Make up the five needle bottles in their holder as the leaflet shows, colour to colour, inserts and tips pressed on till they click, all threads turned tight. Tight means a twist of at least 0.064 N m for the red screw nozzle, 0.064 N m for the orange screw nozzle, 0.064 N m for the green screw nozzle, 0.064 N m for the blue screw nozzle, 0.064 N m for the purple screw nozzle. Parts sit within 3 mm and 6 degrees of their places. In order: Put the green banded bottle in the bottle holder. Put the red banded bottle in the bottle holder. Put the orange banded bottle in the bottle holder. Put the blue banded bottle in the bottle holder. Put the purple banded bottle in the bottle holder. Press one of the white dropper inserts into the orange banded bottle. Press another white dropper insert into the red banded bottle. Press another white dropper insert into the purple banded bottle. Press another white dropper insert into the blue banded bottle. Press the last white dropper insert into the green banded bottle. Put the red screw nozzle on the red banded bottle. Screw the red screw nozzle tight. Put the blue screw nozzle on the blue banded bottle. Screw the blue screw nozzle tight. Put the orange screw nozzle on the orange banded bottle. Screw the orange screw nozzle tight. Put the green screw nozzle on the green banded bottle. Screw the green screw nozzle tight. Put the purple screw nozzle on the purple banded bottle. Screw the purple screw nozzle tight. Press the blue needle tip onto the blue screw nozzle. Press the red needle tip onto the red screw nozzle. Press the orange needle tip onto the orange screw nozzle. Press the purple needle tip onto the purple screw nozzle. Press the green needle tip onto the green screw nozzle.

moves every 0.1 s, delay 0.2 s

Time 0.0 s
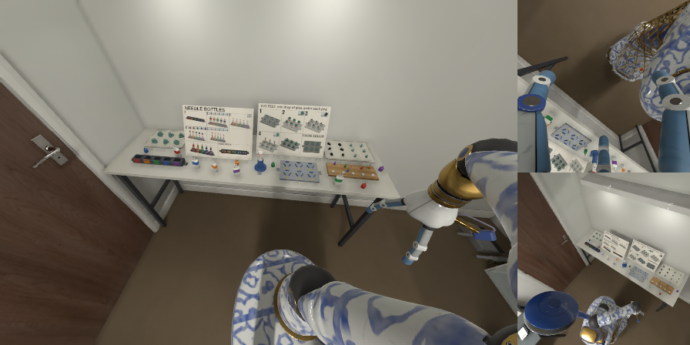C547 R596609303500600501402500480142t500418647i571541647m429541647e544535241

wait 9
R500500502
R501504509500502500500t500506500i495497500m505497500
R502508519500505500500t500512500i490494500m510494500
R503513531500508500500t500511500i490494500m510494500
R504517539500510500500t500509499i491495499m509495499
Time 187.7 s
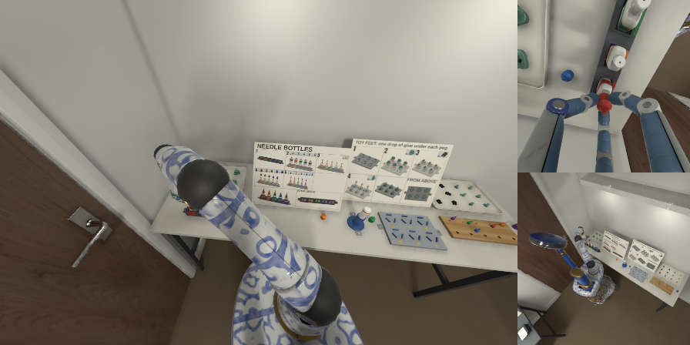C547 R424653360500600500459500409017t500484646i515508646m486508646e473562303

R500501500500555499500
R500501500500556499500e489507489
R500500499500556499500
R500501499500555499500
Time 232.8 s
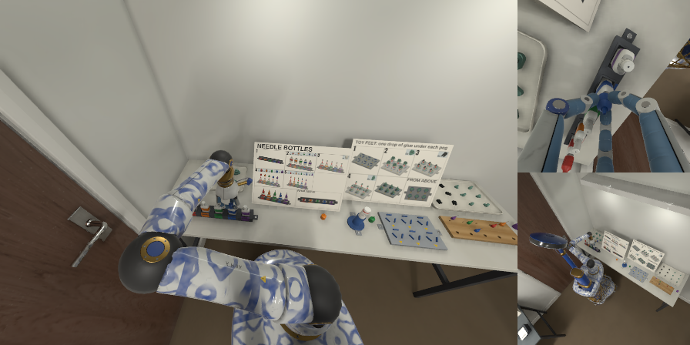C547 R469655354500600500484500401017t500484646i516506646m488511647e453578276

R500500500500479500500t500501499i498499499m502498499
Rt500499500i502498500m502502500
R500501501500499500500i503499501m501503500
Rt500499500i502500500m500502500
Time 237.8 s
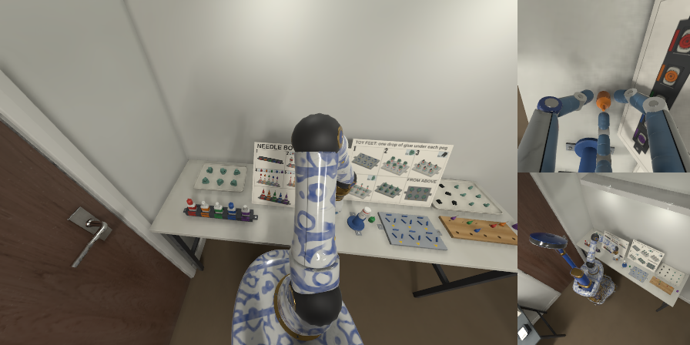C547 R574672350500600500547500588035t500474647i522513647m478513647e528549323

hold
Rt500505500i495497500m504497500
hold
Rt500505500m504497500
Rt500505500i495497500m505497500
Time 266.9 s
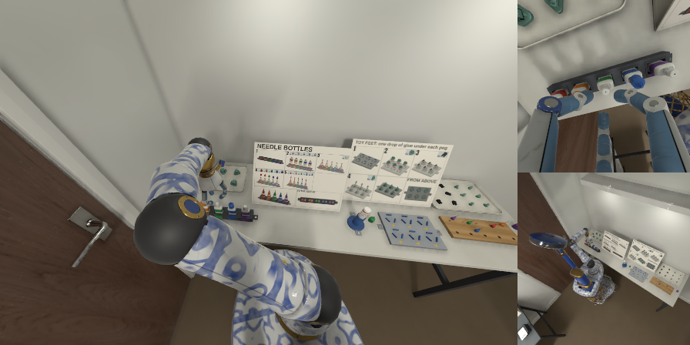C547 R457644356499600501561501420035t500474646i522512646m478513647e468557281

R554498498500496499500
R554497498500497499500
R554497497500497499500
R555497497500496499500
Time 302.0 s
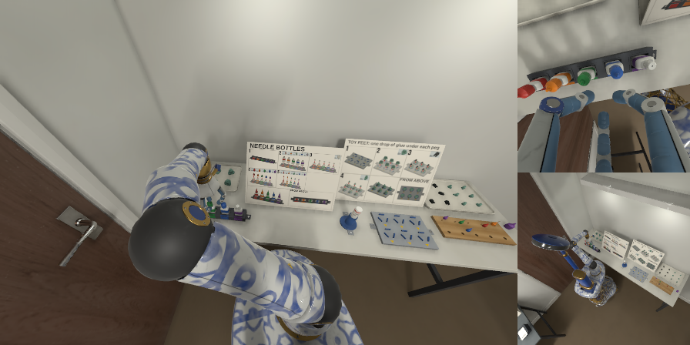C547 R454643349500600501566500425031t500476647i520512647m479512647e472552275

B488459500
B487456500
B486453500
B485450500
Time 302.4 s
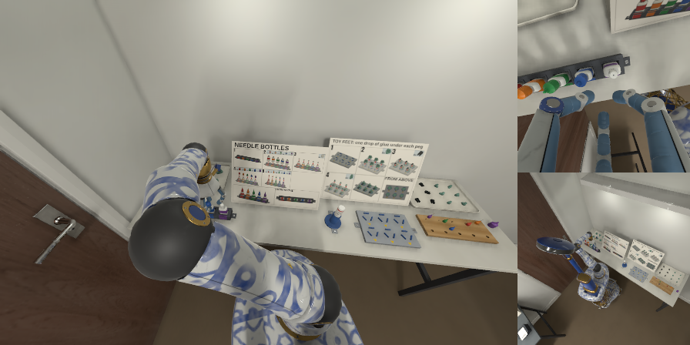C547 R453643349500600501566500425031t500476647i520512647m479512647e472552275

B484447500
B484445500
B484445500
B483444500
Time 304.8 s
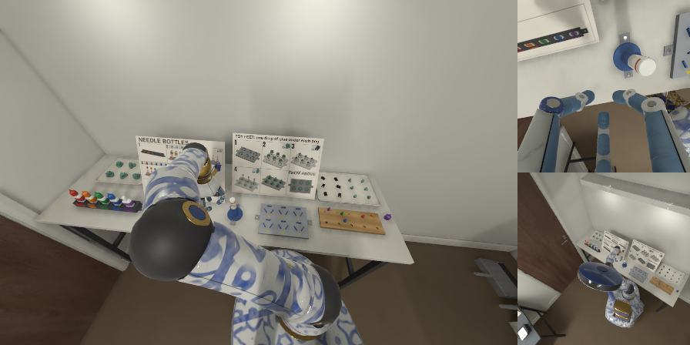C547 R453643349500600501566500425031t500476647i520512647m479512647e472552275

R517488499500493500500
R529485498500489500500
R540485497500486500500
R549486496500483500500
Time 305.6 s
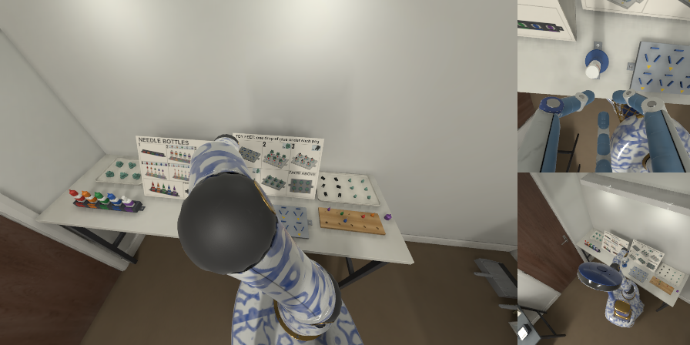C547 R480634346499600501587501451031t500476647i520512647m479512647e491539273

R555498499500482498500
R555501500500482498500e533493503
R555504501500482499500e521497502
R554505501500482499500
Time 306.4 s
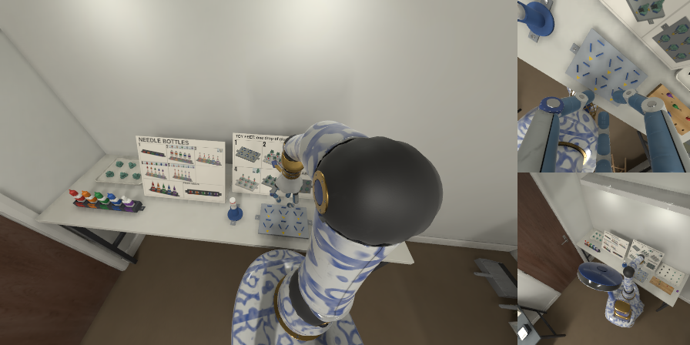C547 R529636346499600500600501505031t500476647i520512647m479512647e524530277

R555506502500482498500e540504504
R555507502501482498500e539506503
R555507502501482499500e540509501
R556506502500482499500e540512500
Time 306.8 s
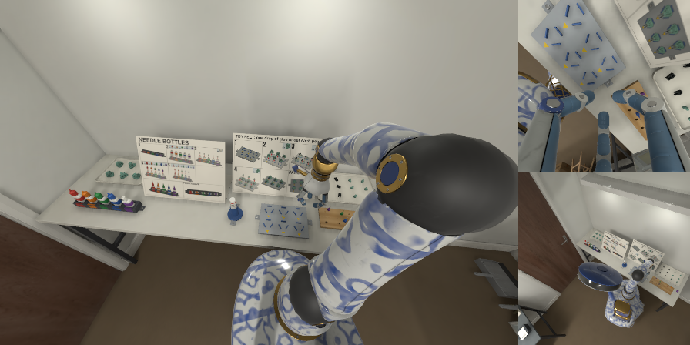C547 R555641346499600500593501536031t500476647i520512647m479512647e548532279

R556506502500482498500
R555507502500482498500
R555507502500482498500
R556507502501482499500
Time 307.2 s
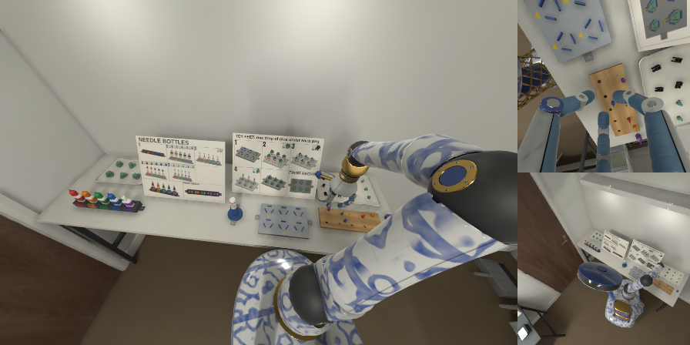C547 R576644347499600500582501557031t500476647i520512647m479512647e562536279

R555507502501482499500
R555508502500482498500e531522500
R555510502500482498500e530524502
R555510503500482498500e530527501
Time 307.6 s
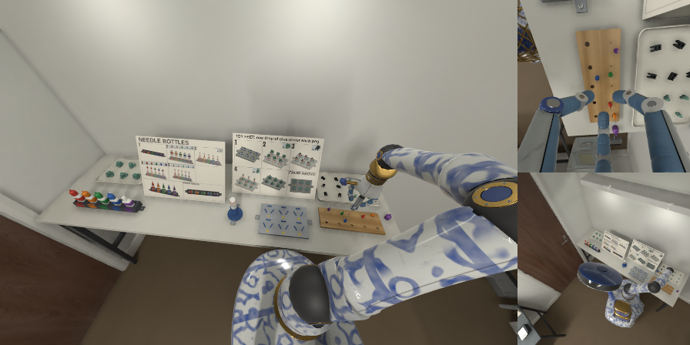C547 R600648347499600500562501578031t500476647i520512647m479512647e579546277

R555511503501483499500e528529502
R555512503501483499500
R553512503500482498500
R548512502500484498500
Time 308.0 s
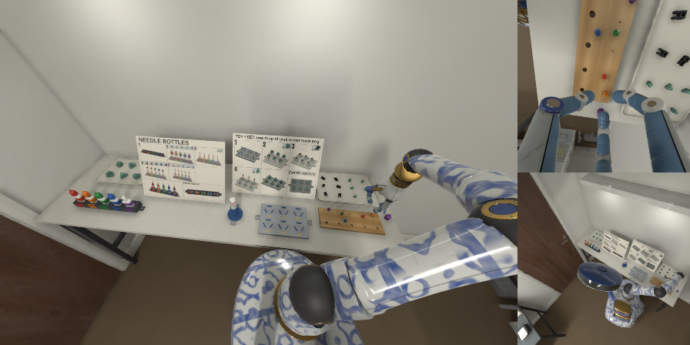C547 R627654349498600500535501594031t500476647i520512647m479512647e596562279

R542512502501487498500
R531512501501490498500
R519511501500492498500
R510506501
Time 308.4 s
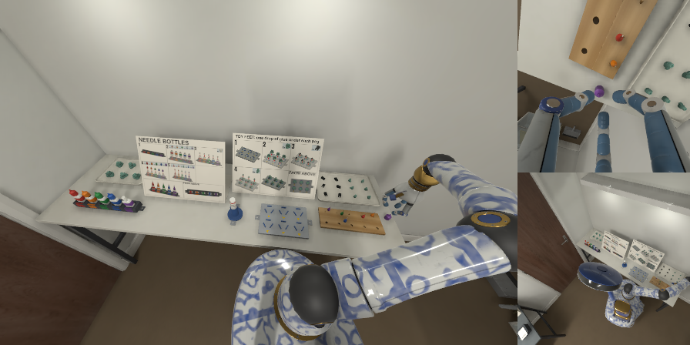C547 R643660349499600500516500599031t500476647i520512647m479512647e602573281

hold
hold
hold
hold
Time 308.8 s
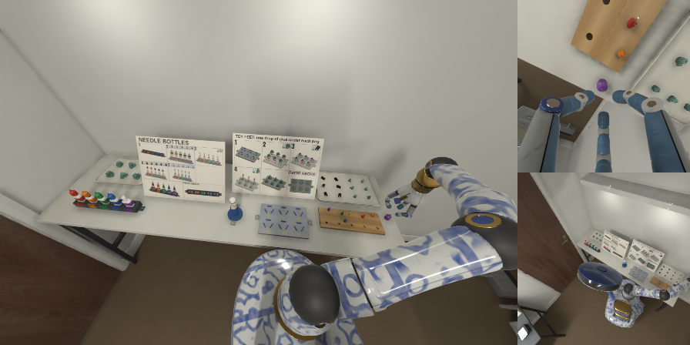C547 R647663349500600500511500599031t500476647i520512647m479512647e605577283

hold
R500501499500481500500
R500503499500461500500
R500505498500455500500
R499505498500455499500
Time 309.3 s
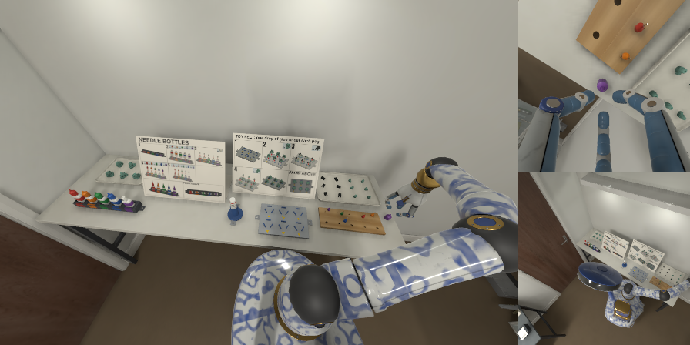C547 R647663349500600500491500600031t500476647i520512647m479512647e605577282

R499505499500455499500
R500505499500455499500
R500505499500455500500e503507497
R500504498499455499500
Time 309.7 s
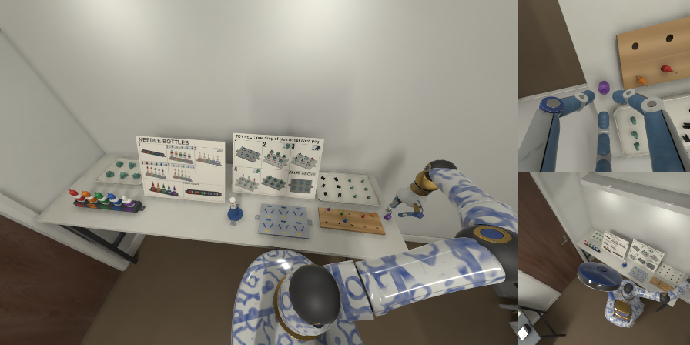C547 R647665349500600500429500570031t500476647i520512647m479512647e607582279

R500504499500455499500
R500505499500455499500
R500505500500456499500
R500505500500459499500
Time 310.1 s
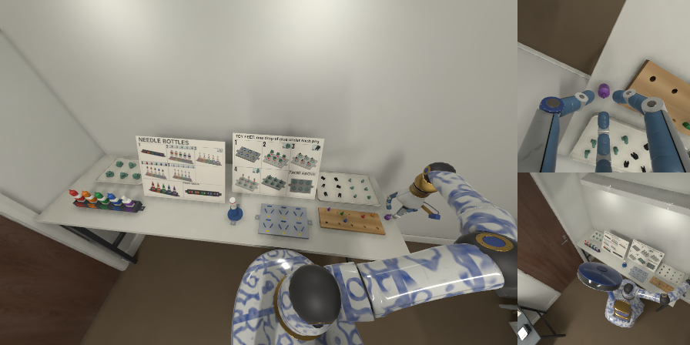C547 R647667348500600500400499508031t500476647i520512647m479512647e609586277

R500502500500474500500
hold
R500500500
hold
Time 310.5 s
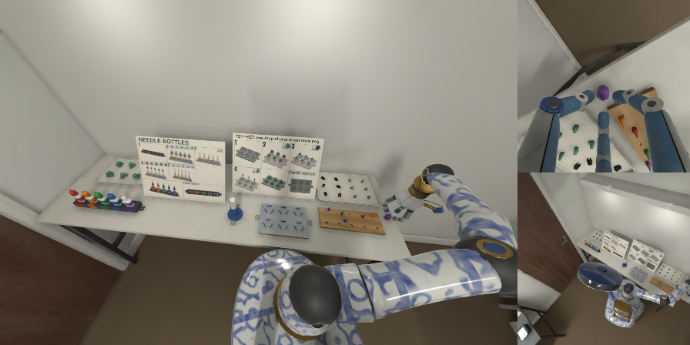C547 R647669348499600500408499460031t500476647i520512647m479512647e610589276

hold
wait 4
R500509500500500499500
R500517501
R500518502
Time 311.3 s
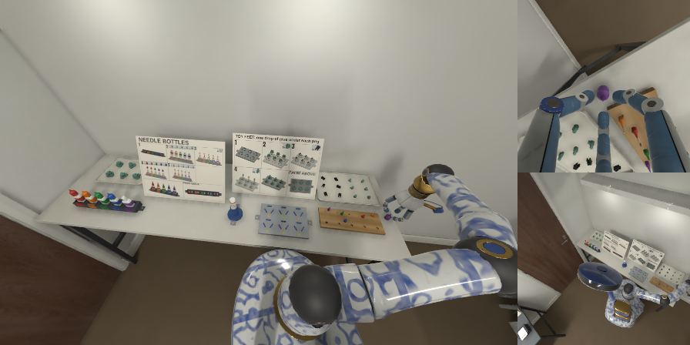C547 R647669348500600500408500460031t500476647i520512647m479512647e610589276

R500516501e501504504
R500509500e500500503
Re499497501
hold
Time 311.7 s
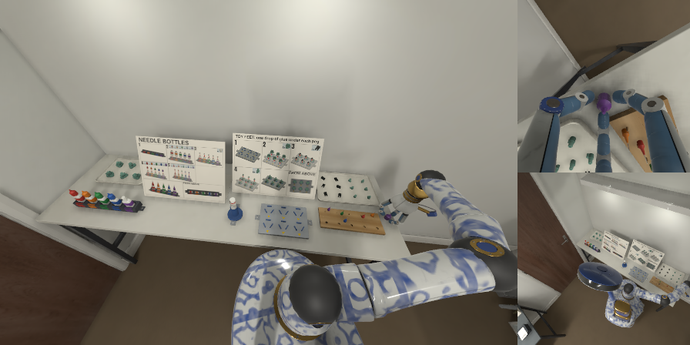C547 R647677348500600500408500460031t500476647i520512647m479512647e611592277

Rt500503500i498499500m502499500
Rt500506500i496498500m504498500
Rm504498500
Rt500506500i496497500m504498500
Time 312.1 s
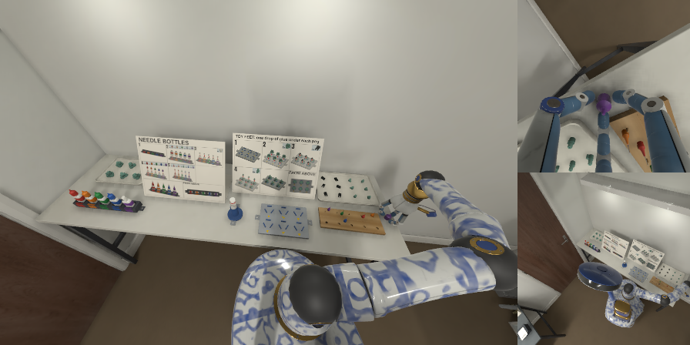C547 R647677349500600500408500460028t500479647i519511647m481511647e611591278

Rt500505500i496497500m504498500
Rt500505500i496497500m504498500
Rt500501499i499499499m501499499
Rt500504497i495497497m505497497
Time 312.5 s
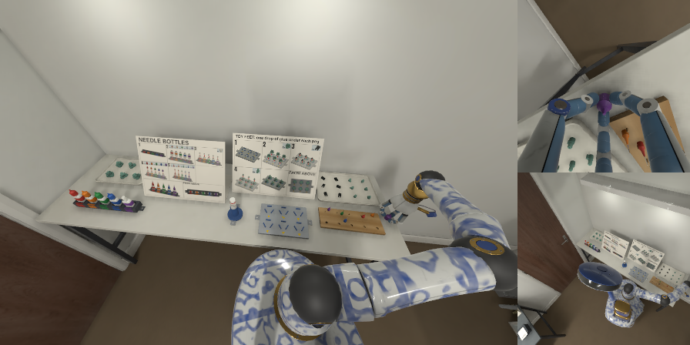C547 R647677349500600500408500460019t500484647i516509647m484509647e611591278

Rt500507496i491495495m509495495
hold
Rm508495496
hold
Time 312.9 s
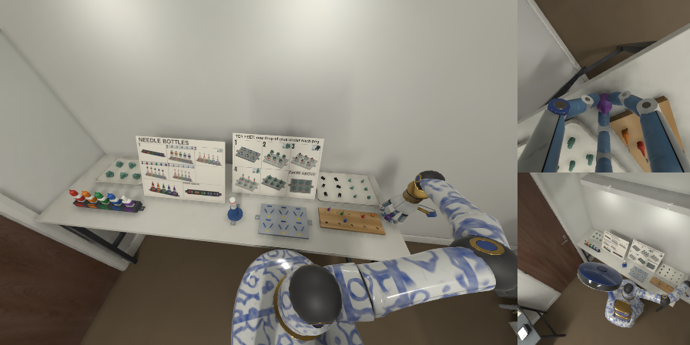C547 R647677348500600500408500460017t500485646i515508646m485509646e611591278

hold
R500496500
R500493500
R500491500
R499491500
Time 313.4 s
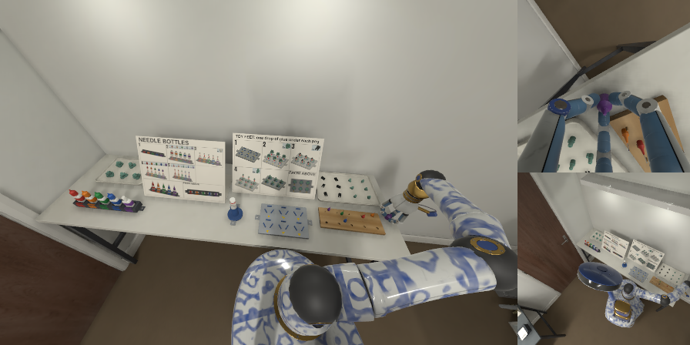C547 R647675348500600500408500460017t500485646i515508646m485509646e611591278

R499491500
R499490500
R498485500500497500500
R494479499500494500500
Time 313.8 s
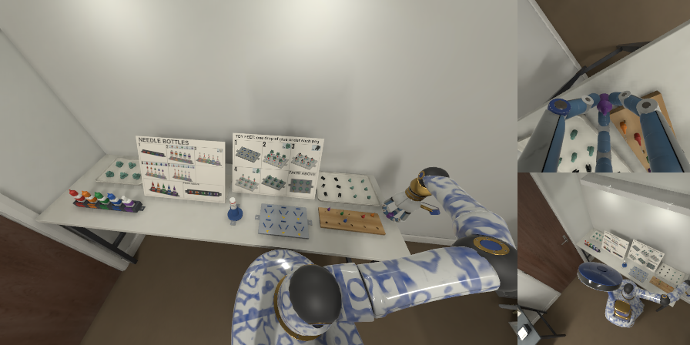C547 R647672348500600500408500460017t500485646i515508646m485509646e610589277

R484473497499492500500
R473469494499490500500
R463471492500488500500
R456476491500487501500
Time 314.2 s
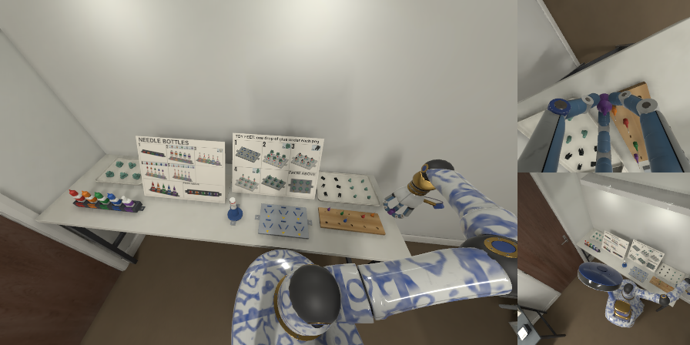C547 R640660347501600500414501449017t500485646i515508646m485509646e608581273

R452480491499487501500
R451481491499487501500
R451482491499487501500
R450482492499487501500
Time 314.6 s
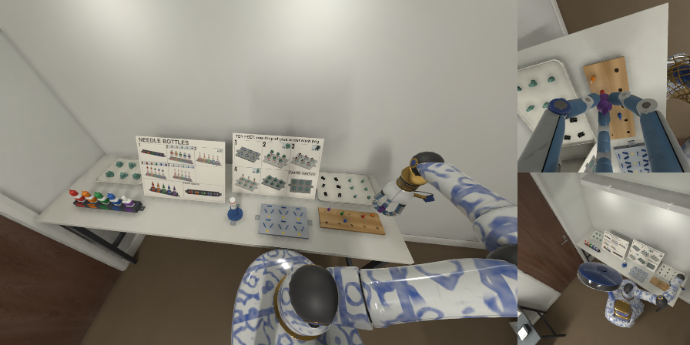C547 R622651344501600501424501435017t500485646i515508646m485509646e604572266

R450483493499487502500
R450484493499487502500
R450484492499487501500
R449483492499487501500
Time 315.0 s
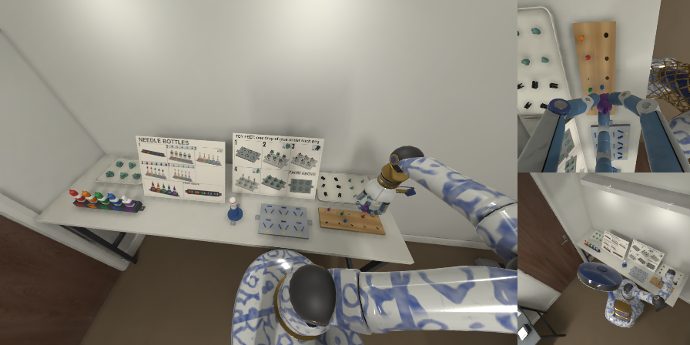C547 R600643341501600500438501421017t500485646i515508646m485509646e598564261

R449483493499487501500
R450484493499487502500
R450484493499487502500
R450483493500487501500
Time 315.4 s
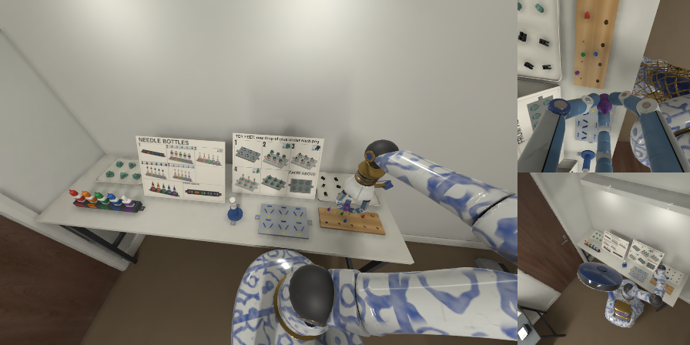C547 R578635337501600500455501410017t500485646i515508646m485509646e592557259

R450483494500487501500e495494507
R450484494499487502500i491496496m507494497e497495512
R455486495499489502500e495494513
R461488496500490501500e494494513
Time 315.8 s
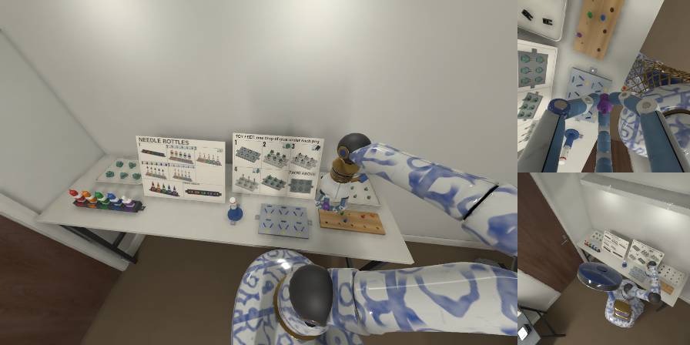C547 R556627335501600501474501403017t500485646i515508646m485509646e588553260

R470490498500492501500
R480493499499495502500
R489496500
R496499500500499501500
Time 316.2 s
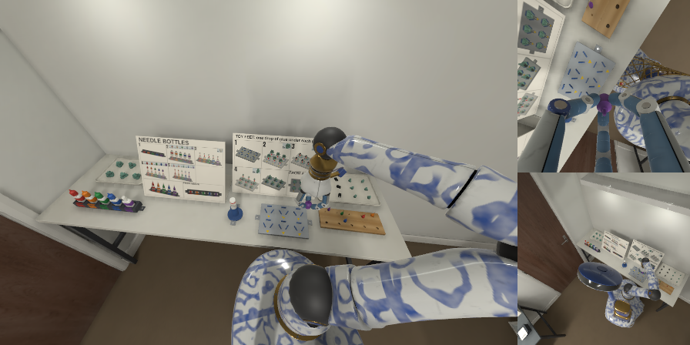C547 R541622333501600500488501401017t500485646i514509646m484508647e585550265

R500500500t500505498m509496496
hold
hold
B502506500
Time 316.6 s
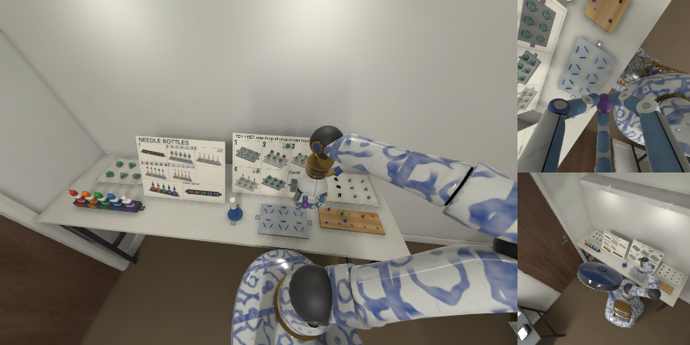C547 R539622333500600500489500401017t500485646i514509646m485509647e585550267

B505517500
B508529500
B511539500
B514547500
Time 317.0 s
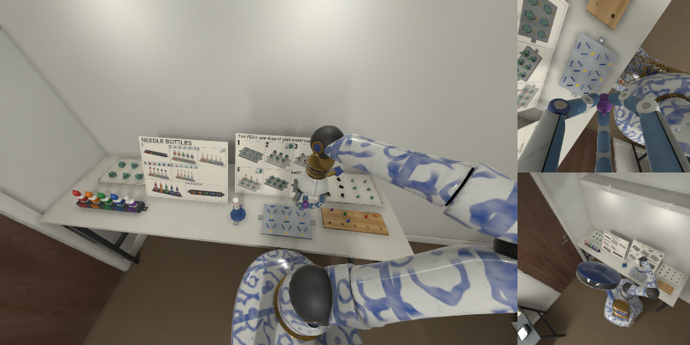C547 R539622333500600500489500401017t500485646i514508646m485509647e586550266

B516553500
B518558500
B518560500
B517558500
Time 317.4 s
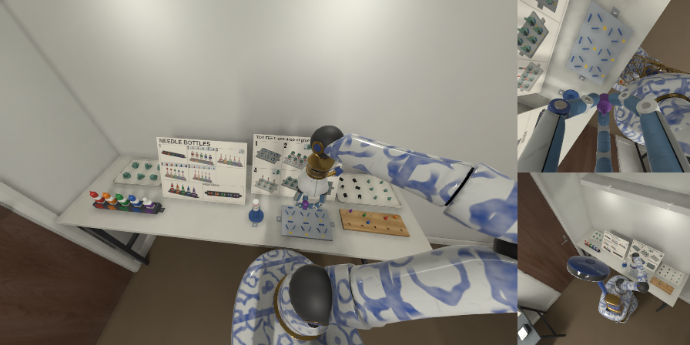C547 R539622333500600500489500401017t500485646i514508646m485509647e588550266

B516554501
B514548501
B512539500
Ri492495496 B509529500
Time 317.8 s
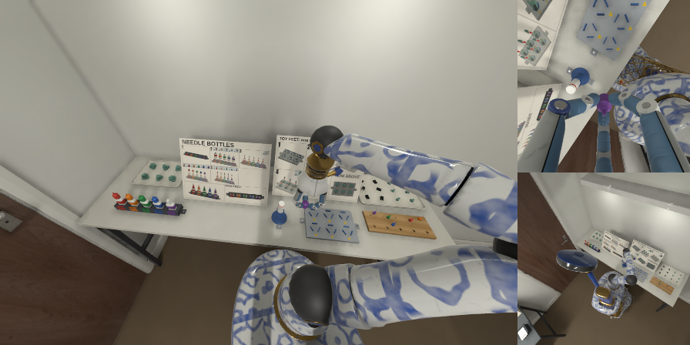C547 R539622333500600500489500401017t500485646i514508646m485509647e588550266

B505518500
hold
hold
hold
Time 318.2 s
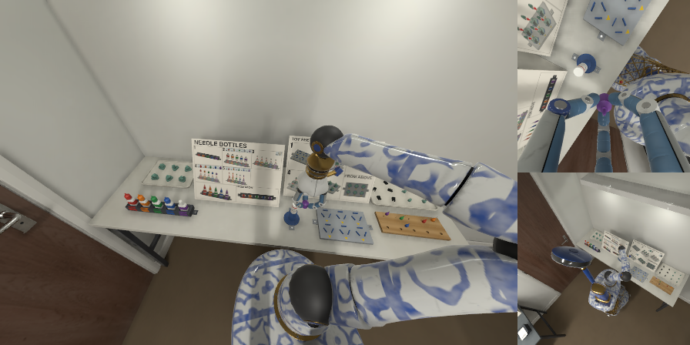C547 R540622333500600500489500401017t500485646i514508646m485509646e586550267

hold
hold
hold
Re495496497
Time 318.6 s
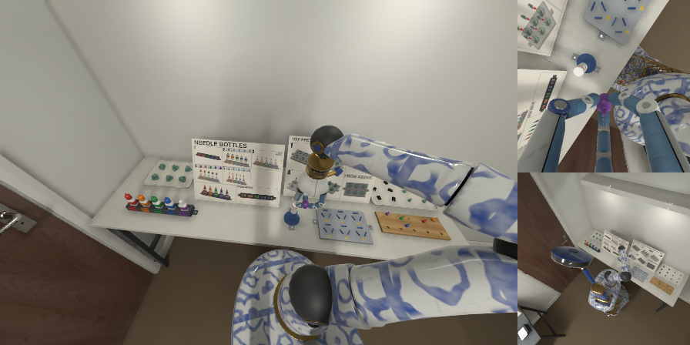C547 R539622333500600500489500401017t500485646i515508646m485509646e585550267

Re481485490
R499500500e467477485
R499501500e461476485
Re460478487
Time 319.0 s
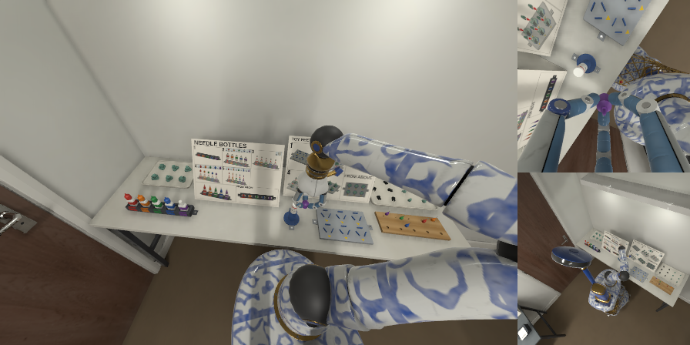C547 R539622333500600500489500401017t500485646i515508646m485509646e581547265

Re462482490
R500501501e464485493
R500501501m508494496e466488496
Re478493498
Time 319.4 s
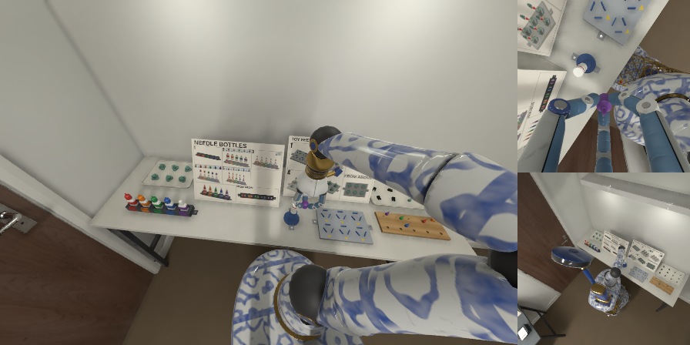C547 R539622333500600500489500401017t500485646i515508646m485509646e564537259

hold
hold
hold
R498500500
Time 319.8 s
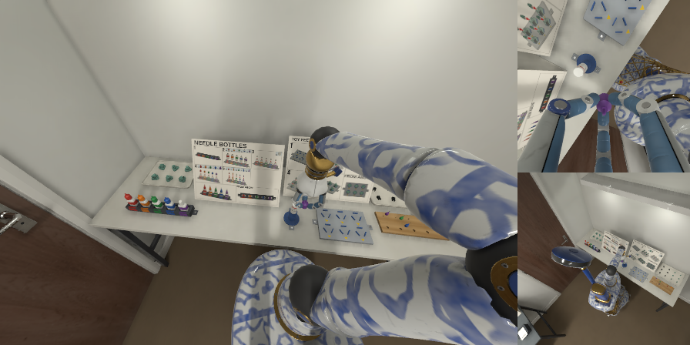C547 R539622333500600501489501401017t500484646i515508646m485508646e554534258

R491501502500499500500
R482503504499497500500
R471505506500496500500
R461506508500495500500
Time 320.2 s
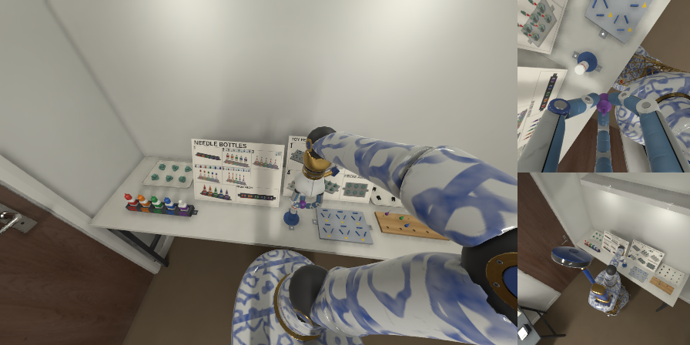C547 R536622334500600500490500400017t500484646i515508646m485508646e553533259

R455507509500494501500
R450507510500493501500
R449508510500493501500
R449508511500493501500
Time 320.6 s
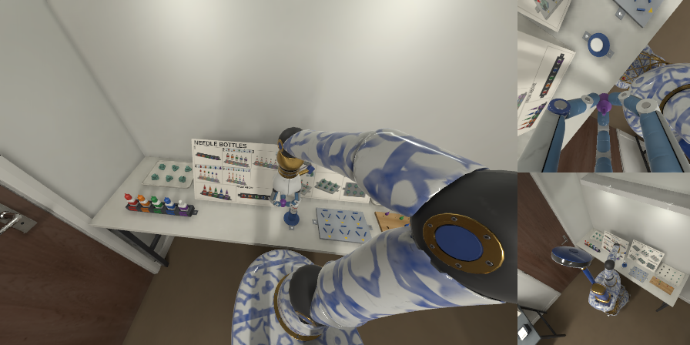C547 R519625338500600500499500400017t500484646i515508646m485508646e545531267

R449508511500493501500
R449508510500493501500
R449508510501493501500
R449508511501493501500
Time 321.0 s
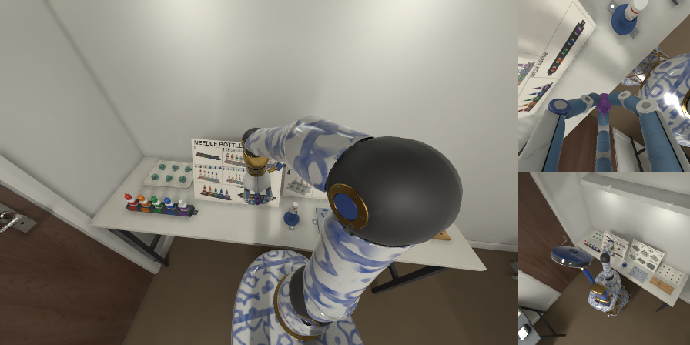C547 R493629343501600499511499401017t500484646i515508646m485508646e523530278

R449508511500493501500
R449508510500493501500e460513512
R449508510500493501500
R449508511500492501500
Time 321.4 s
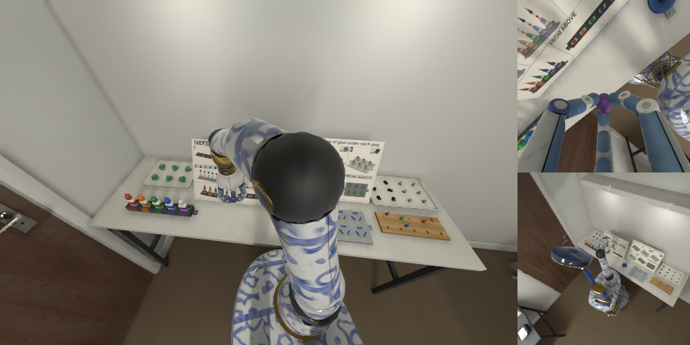C547 R471632348501600500521499402017t500484646i515508646m485508646e505535285

R450508512500493502500
R450508511500493502500
R450508510500493501500i493495496m509496495e467524513
R449508510500493501500e467527513
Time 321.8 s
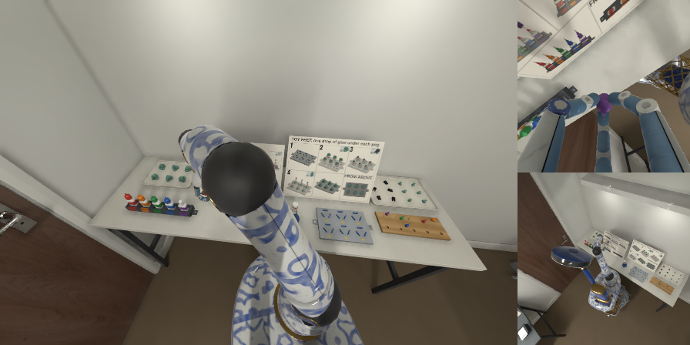C547 R448635353501600499532499405017t500484646i515508646m485508646e489543292

R449508511500493501500e470529515
R451509511500493501500e473532517
R456510510500494502500i491496496m507495497e476532516
R463510508501495502500
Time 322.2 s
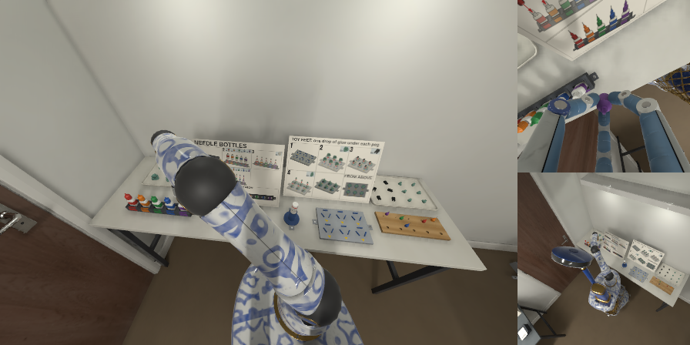C547 R428638357502600499541499409017t500484646i515507646m486509646e478553297

R474509506501496501500
R484509505500497501500
R492506503
hold
